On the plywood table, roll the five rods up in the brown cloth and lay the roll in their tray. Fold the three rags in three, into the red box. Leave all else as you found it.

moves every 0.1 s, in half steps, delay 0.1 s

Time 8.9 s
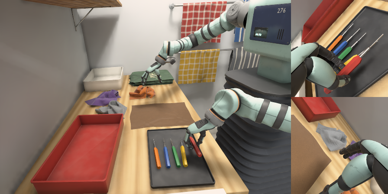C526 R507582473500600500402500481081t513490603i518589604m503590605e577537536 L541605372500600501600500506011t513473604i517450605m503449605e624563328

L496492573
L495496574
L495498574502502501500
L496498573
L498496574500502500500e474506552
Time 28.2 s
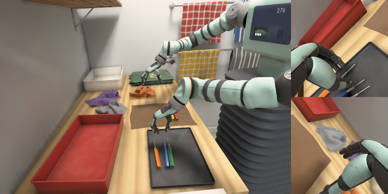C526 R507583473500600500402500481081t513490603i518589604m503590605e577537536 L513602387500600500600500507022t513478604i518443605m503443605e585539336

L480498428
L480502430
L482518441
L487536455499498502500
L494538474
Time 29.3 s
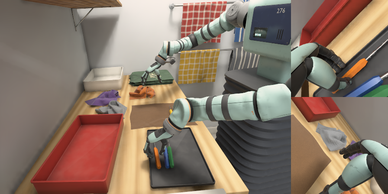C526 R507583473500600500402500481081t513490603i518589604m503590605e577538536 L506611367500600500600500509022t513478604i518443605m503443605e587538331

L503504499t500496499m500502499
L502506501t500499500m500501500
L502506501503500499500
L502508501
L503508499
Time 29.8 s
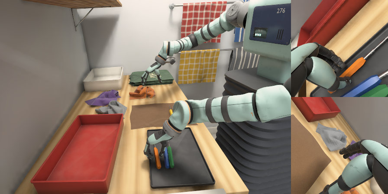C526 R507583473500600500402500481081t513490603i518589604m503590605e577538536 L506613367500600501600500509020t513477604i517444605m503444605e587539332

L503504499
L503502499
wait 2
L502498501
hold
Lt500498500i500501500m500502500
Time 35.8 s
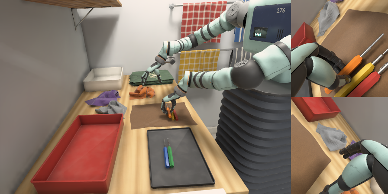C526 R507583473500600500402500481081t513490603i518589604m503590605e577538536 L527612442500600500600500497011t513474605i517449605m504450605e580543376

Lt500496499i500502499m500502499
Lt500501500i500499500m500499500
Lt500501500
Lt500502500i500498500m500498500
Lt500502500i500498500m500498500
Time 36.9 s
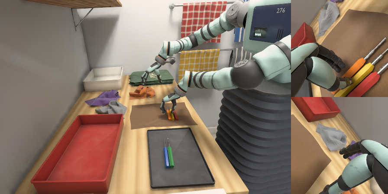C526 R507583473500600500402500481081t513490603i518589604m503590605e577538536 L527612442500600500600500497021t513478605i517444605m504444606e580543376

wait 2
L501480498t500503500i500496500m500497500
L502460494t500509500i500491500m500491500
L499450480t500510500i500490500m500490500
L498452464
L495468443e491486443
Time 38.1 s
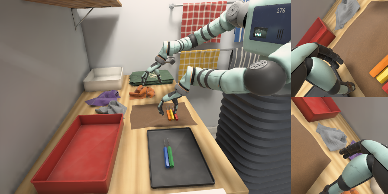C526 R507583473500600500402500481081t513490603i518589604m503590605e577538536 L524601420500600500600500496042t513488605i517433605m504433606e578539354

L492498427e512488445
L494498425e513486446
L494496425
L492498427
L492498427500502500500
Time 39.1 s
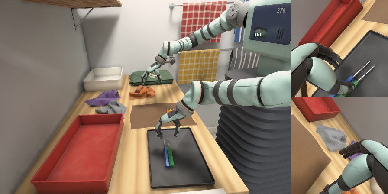C526 R507583473500600500402500481081t513490603i518589604m503590605e577537536 L518601379500600500600500495042t513488605i517433605m504433606e587530325

L494526445
L497544462
L498542482
L501532496
L502516501
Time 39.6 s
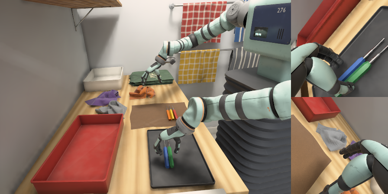C526 R507583473500600500402500481081t513490603i518589604m503590605e577537536 L517611368500600500600500496042t513488605i517433605m504433606e590532322

hold
hold
hold
L503500499
L503502499
L502504501
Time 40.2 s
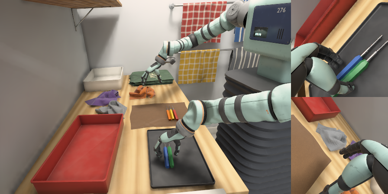C526 R507583473500600500402500481081t513490603i518589604m503590605e577537536 L517613368500600500600500496042t513488605i517433605m504433606e590534324

L502506501
L503506499
L501504498
hold
hold
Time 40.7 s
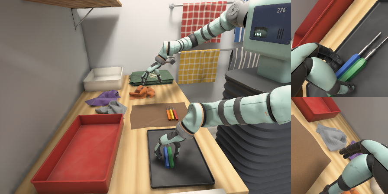C526 R507583473500600500402500481081t513490603i518589604m503590605e577537536 L517615368500600500600500496042t513488605i517433605m504433606e590535324

L502496501
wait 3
Lt500494500i500505500m500505500
hold
Lt500494500i500505500m500506500
Lt500495500i500505500m500506500
Lt500495500i500505500m500506500
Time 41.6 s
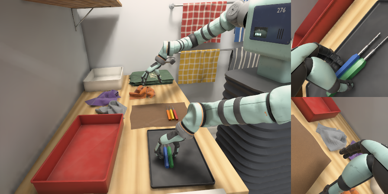C526 R507583473500600500402500481081t513490603i518589604m503590605e577537536 L517615368500600500600500496032t513483605i517438605m504438606e590535325

Lt499500500i500505500m500501500
Lt500496499i500501500m500501499
Lt500492498i500502499m500502499
Lt501491498m500502499
Lt501492498i500505499m500504499
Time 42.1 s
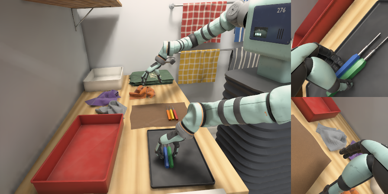C526 R507583473500600500402500481081t513490603i518589604m503590605e577537536 L517615368500600500600500496028t513481605i518440605m504441606e590535325

hold
Lt500493499
hold
hold
Li500504499
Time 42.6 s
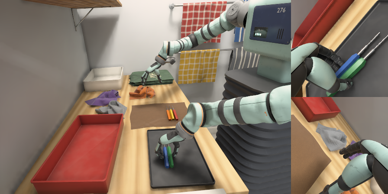C526 R507583473500600500402500481081t513490603i518589604m503590605e577537536 L517615368500600500600500496028t513481604i518441605m504441605e590535325

hold
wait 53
L503494499
L503492499
L503490499
L503488499
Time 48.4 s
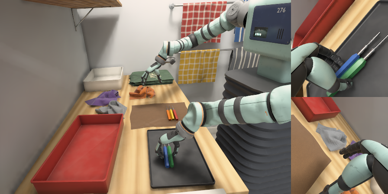C526 R507583473500600500402500481081t513490603i518589604m503590605e577537536 L517614368500600500600500496028t513481605i518441605m504441605e590535324

L503488499
L501488498
L500490500
L502492501
hold
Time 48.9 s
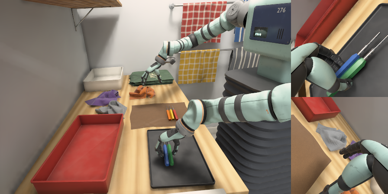C526 R507583473500600500402500481081t513490603i518589604m503590605e577537536 L517612368500600500600500496028t513481605i518441605m504441605e590534323

hold
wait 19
Lt501492498
hold
hold
Lt500492499
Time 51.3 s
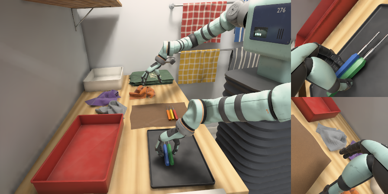C526 R507583473500600500402500481081t513490603i518589604m503590605e577537536 L517612368500600500600500496028t513481604i518441605m504441605e590534323

L503490499
L503476499
L505470511e491482496
L509474536
L511480551
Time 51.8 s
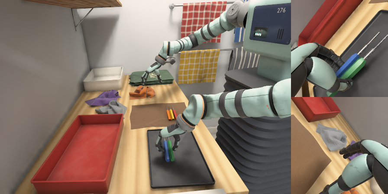C526 R507583473500600500402500481081t513490603i518589604m503590605e577537536 L518607370500600500600500496028t513481605i518441605m504441605e590531322

L512488560
L514494561501498498500
L514496561
L514496561
L515496559e485512536
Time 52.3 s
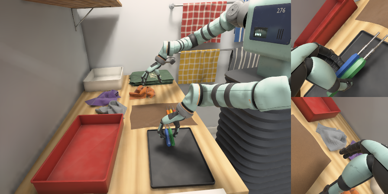C526 R507583473500600500402500481081t513490603i518589604m503590605e577537536 L521606387501600500600499497028t513481605i518441605m504441605e586535329

L514496561500498500500e484512537
L514494561e487514540
L515494559i499505499e489514541
L515496559e489512544
L514496561502498501500e488514545
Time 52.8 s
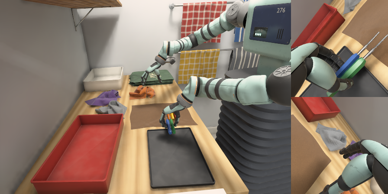C526 R507583473500600500402500481081t513490603i518589604m503590605e577537536 L524605404501600500600499498028t513481605i517441605m504441605e583538339

L512494560
L513496558i500504499
L513496558
L515496559499498502500
L515494559
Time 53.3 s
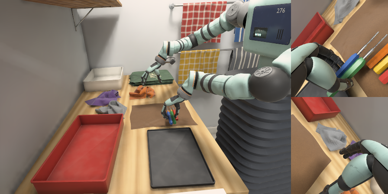C526 R507583473500600500402500481081t513490603i518589604m503590605e577538536 L527605421500600501600500499028t513481605i517441605m504441605e580542352

L515494559e494502554
L513494558
L512498557500498500500
L513506555t499492498
L512514542
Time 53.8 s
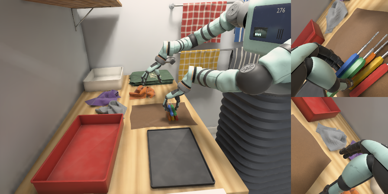C526 R507583473500600500402500481081t513490603i518589604m503590605e577537536 L530605438500600500600500501028t513481605i517441605m504441605e580544368

L506520519
L503518502
hold
hold
hold
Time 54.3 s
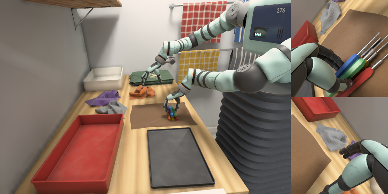C526 R507583473500600500402500481081t513490603i518589604m503590605e577538535 L531610442500600500600500500028t512481604i517441605m504441605e582546375

Lt501492498
hold
hold
Lt500492499
hold
hold
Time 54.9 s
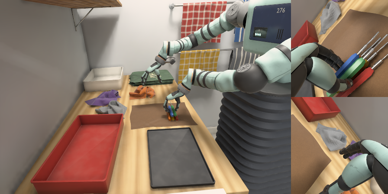C526 R507583473500600500402500481081t513490603i518589604m503590605e577537536 L531610442500600500600500500028t513481604i517441605m504441605e582546374

hold
hold
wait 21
L503500499
L503502499
L501502498
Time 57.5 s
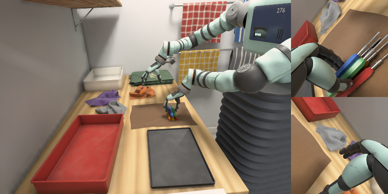C526 R507583473500600500402500481081t513490603i518589604m503590605e577537535 L531610442500600500600500500028t513481605i517441605m504441605e582546375

L501504498
hold
L503500499
hold
hold
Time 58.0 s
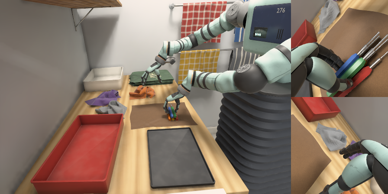C526 R507583473500600500402500481081t513490603i518589604m503590605e577537535 L531612442500600500600500500028t513481605i517441605m504441605e582546375

hold
Lt500493499
Lt500497500i500502500m500501500
Lt500501500i500499500m500499500
hold
Lt500502500i500498500m500498500
Lt500502500i500497500m500497500
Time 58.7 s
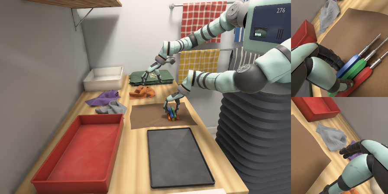C526 R507583473500600500402500481081t513490603i518589604m503590605e577537535 L531611442500600500600500500030t513482605i517440605m504440606e582546375

Lt500504500i500496500m500496500
Lt500504500m500495500
Li500498500
hold
hold
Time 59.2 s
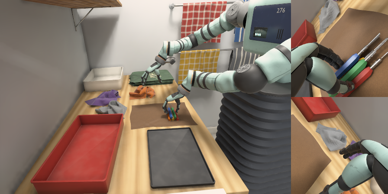C526 R507583473500600500402500481081t513490603i518589604m503590605e577537535 L531611442500600500600500500039t512487605i517436605m503434606e582546375

hold
Li501499501
hold
Li501499500
hold
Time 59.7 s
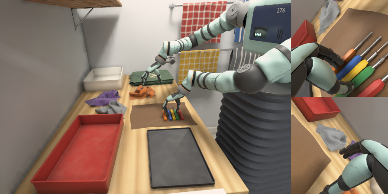C526 R507583473500600500402500481081t513490603i518589604m503590605e577537535 L531611442500600500600500500041t512487605i518434606m503434606e582546375

hold
hold
hold
hold
hold
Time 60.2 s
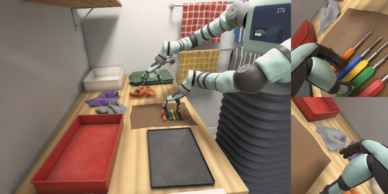C526 R507583473500600500402500481081t513490603i518589604m503590605e577537535 L531611442500600500600500500041t512487605i518434605m503434606e582546375

hold
hold
hold
hold
hold
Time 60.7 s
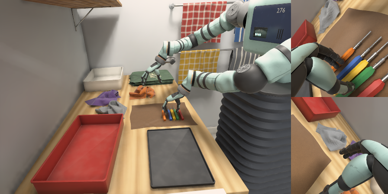C526 R507583473500600500402500481081t513490603i518589604m503590605e577537535 L531611442500600500600500500041t512487605i518434605m503434606e582546375

hold
hold
R504492501t500503501i500497501m500497500 L502480497
R510488502t500509501i500491501m500491500 L502460497e487486486
R522486500t500512501i500489501m500488500 L509442494e484482477
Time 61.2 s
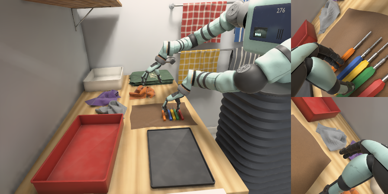C526 R507582473500600500402500481081t513490603i518588604m503589605e577537536 L531610442500600500600500500041t513487605i518434605m503434606e582546375

R528486498500498500500t500512500i500488500m500488500 L516436487500504500500e488486468
R529488493500486500500t500511500i500490500m500488500 L517450483500512500500e490486462
R527490489500476500500t500511500i500489500m500488500 L519470484500522500500m500501500
R528492488500472500500t500505500i500498500m500498500 L520480482500526500500
R529494486500470500500t501515498i500491499m500496499 L521480480500526500500
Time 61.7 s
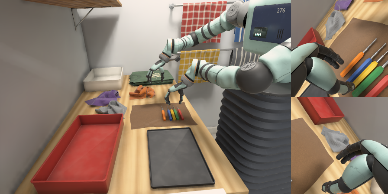C526 R514580472500600500404500472050t513508605i518570606m503570605e580535539 L534597439500600500600500491041t513487605i518434605m503434606e579542365

R532494486500470500500t500503500i500497500m500497500 L522480479500526500500
R536492483500470500500t500508499i500493499m500495499 L526482477500528500500
R537494482500470500500t500496500i500501500m500498500 L527482475501528498500
R536494483500470500500t500497500 L527482475499526497500
R536494483499470497500 L527482475498526499500
